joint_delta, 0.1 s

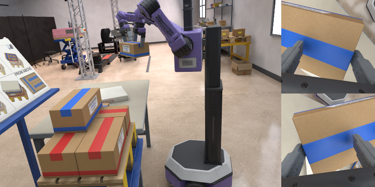R joints 125 26 67 61 9 -132 38, 540 -156 408, -26 24 -94, -67 65 35, 94. L joints 150 21 66 105 -24 -75 137, 415 -33 406, 25 -24 -94, -67 66 -35, 94. Torso joints 711. Base. Camera -87 1543 565, 30 -90 -32, -95 -28 -9

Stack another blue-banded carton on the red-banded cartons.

R495497504500523500502500 L499505499504477527498500 B483500470
